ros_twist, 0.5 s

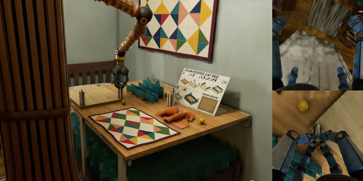R 435 -549 127, 0 0 -100, 93 36 0, 23, tips 0 -21 178, 21 0 178, 0 22 178, -21 0 178. L 664 327 289, 0 0 -100, 0 -100 0, 195, tips 0 110 179, 110 0 179, 0 -110 179, -110 0 179. Base. Camera -1393 -290 645, 94 -20 -29, -20 -98 2

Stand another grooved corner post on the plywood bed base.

right_twist: {linear: {x: -0.001, y: 0.000, z: -0.011}, angular: {x: 0.00, y: 0.00, z: 0.00}}
right_gripper: {position: 0.009}
right_thumb: {thumb_x: 0.000, thumb_y: 0.000, thumb_z: 0.000}
right_index: {index_x: 0.000, index_y: 0.000, index_z: 0.000}
right_middle: {middle_x: 0.000, middle_y: 0.000, middle_z: 0.000}
right_ring: {ring_x: 0.000, ring_y: 0.000, ring_z: 0.000}
left_twist: {linear: {x: -0.001, y: 0.000, z: 0.000}, angular: {x: 0.00, y: 0.00, z: 0.00}}
left_gripper: {position: 0.195}
left_thumb: {thumb_x: 0.000, thumb_y: 0.000, thumb_z: 0.000}
left_index: {index_x: 0.000, index_y: 0.000, index_z: 0.000}
left_middle: {middle_x: 0.000, middle_y: 0.000, middle_z: 0.000}
left_ring: {ring_x: 0.000, ring_y: 0.000, ring_z: 0.000}
cmd_vel: {linear: {x: 0.000, y: 0.000}, angular: {z: 0.000}}
